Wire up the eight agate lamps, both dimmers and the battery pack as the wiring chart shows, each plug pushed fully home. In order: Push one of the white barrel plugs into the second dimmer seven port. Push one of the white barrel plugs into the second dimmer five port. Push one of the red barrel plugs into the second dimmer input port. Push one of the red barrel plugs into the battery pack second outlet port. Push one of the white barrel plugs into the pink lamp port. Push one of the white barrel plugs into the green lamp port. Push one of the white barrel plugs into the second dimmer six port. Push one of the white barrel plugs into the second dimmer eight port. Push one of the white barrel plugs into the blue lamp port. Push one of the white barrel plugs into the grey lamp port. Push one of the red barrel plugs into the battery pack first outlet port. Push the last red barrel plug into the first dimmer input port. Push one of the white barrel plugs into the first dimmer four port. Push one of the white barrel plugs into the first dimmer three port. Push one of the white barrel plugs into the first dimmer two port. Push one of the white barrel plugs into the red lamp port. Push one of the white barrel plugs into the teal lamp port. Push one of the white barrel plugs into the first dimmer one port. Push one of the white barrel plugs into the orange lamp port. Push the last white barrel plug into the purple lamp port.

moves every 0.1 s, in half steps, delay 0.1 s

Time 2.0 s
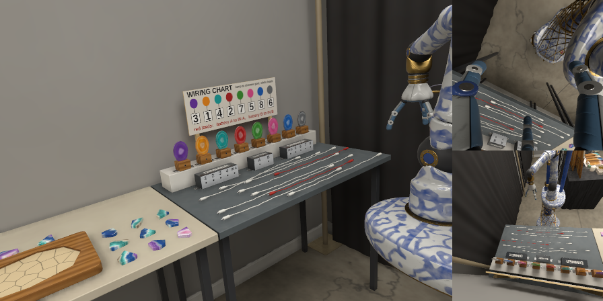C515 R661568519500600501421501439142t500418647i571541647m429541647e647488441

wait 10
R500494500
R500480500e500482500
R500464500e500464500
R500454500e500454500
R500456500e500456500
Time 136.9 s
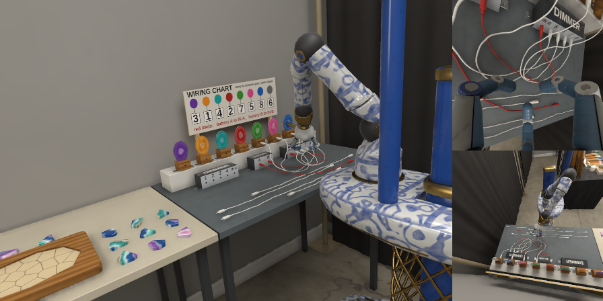C515 R587602607515582556595473514041t500471633i524515633m475514632e570494514

R624508495498552496500
R624512494497552499500
R620520495497552499500
R609530496497550499500
R581536497497536499500
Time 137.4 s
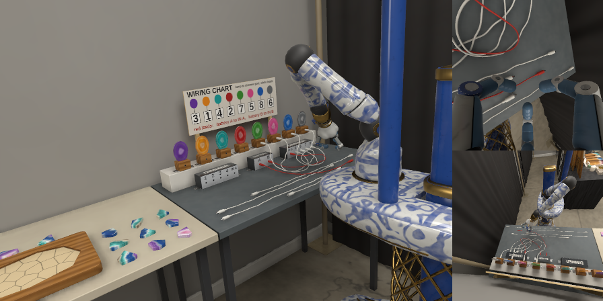C515 R620605605538583541592473470041t500471633i524515633m475514632e563503524

R550538498499522498500
R526528499499512498500
R511516499
R504506498500502500500
R502500499
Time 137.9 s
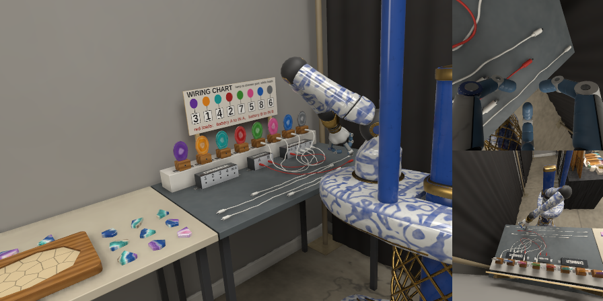C515 R633613605546583532584472453041t500471633i525515633m475514632e562511536

hold
hold
R504508509t500503500i497498500m502499500
R511518517t500509500i493495500m507496500
R515526526t500512500i490494500m510494500
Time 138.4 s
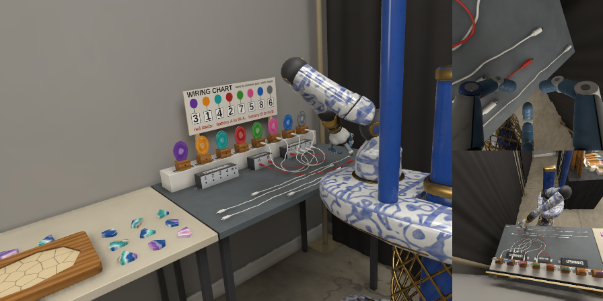C515 R633614605546583532583472452040t500472633i524514633m476514632e562511537

R517530532t500501499i497498498m503498499
R518532533t500506496i489494493m510494494
R517534532t500501500i497498500m503498500
R514534524
R510532515502500499500t500498501i502501502m499501502
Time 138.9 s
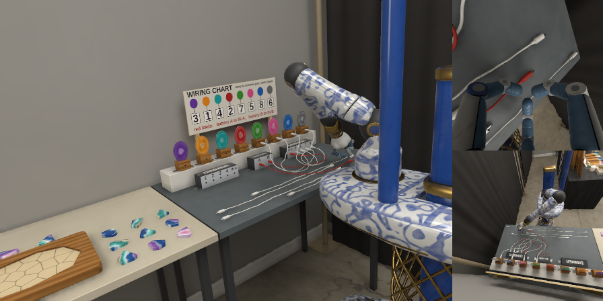C515 R638622613546583531583472452015t500483630i512507629m487507630e567516548

R507528510t500507496i491495494m509495494
R505526506t500501501i500500501m500500501
R504520503t500503499i496498498m504498498
R500512500t500498502i505503503m496503503
R500504500m497502502
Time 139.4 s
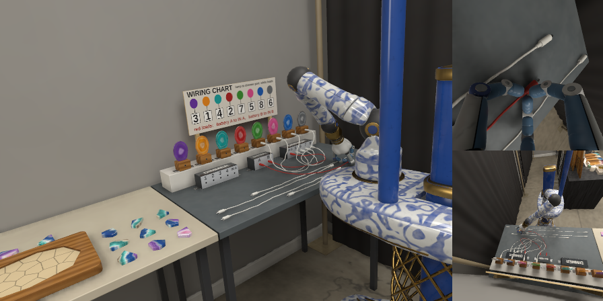C515 R640630616546583532583472452010t500485631i510506631m489506630e571520554

Rt500498502
R500502500t500498502
hold
Rt500501502i498499501m501499502
R500506500t500504501i496498500m503498501
R500510500m504497500
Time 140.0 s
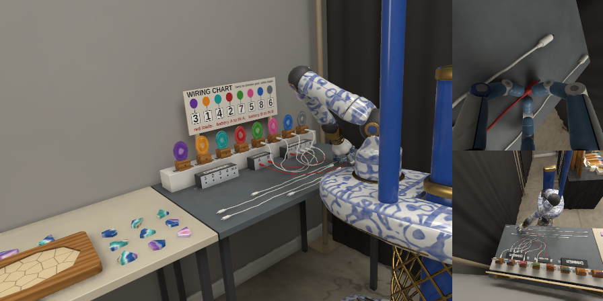C515 R639630616546583532583472452014t500485632i514508632m488508632e572519555

R502512499t500505500i496497500m504496500
R504514498t500504500i499500500m500499500
Rt500499500i499500500m500499500
Rt500503498i494497497m504496496
hold
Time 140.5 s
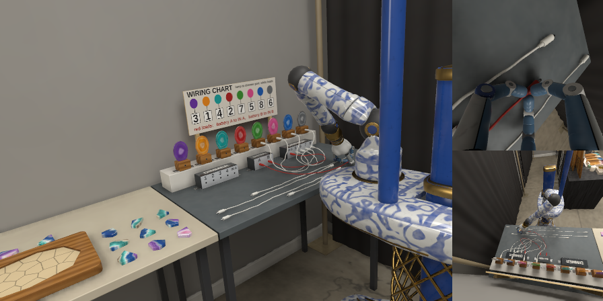C515 R639630616546583532583473452008t500490632i512507632m491507633e571519555

hold
R503506501
R503498501
R502490499
R501480497i498499499
R496470495t500504497m505496497
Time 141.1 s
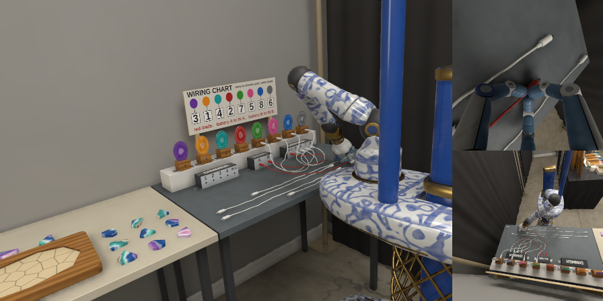C515 R639629616546583532583472452004t500490633i508504630m491507632e571519554

R494466496i497498498m506495496
R495478498t500505497i496498498m507495496
Rm507494495
Rt500506496i496498498m507494494
Rt500507496i495497497m508493493
